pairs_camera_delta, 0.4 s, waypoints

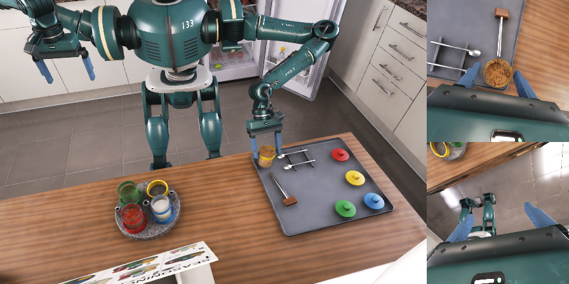R -415 -190 806, 2 68 73, -99 9 -6, 110. L 184 35 947, 15 96 25, -97 20 -16, 72. Base. Camera 785, -2 -68 -73

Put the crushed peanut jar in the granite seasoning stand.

R: position x=+0 y=+0 z=+0 | L: position x=+0 y=+0 z=+0 grip=-40 | base forward=+0 left=+0 turn_left=+0.0
